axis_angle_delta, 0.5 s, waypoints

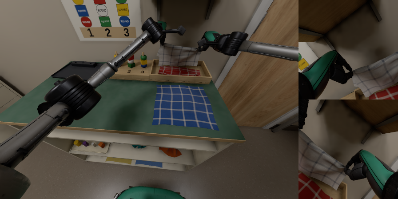R 815 -212 137, 62 10 -78, 78 2 62, 0, tips 16 41 123, 16 55 125, 7 45 62, -10 43 56, -22 41 51. L 826 -4 173, 61 -12 -78, -78 5 -62, 0, tips 15 -31 124, 18 -44 123, 6 -45 63, -10 -43 56, -22 -42 51. Base. Head 6 31. Camera 204 9 355, 68 8 -73, 9 -100 -3

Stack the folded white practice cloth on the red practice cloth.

right position: -0.2 -0.1 -0.9; rotation: 0.07 1.00 -0.01 4.5; thumb: 0.2 2.0 -0.9; index: 0.4 -2.2 -1.1; middle: 0.0 0.0 0.0; ring: 0.0 0.0 0.0; little: 0.1 0.0 0.1
left position: -0.3 0.1 -1.9; rotation: 0.05 1.00 0.01 4.4; thumb: 0.3 -2.4 -0.9; index: 0.4 2.1 -1.2; middle: 0.0 0.0 0.0; ring: 0.0 0.0 0.0; little: 0.0 0.0 0.0
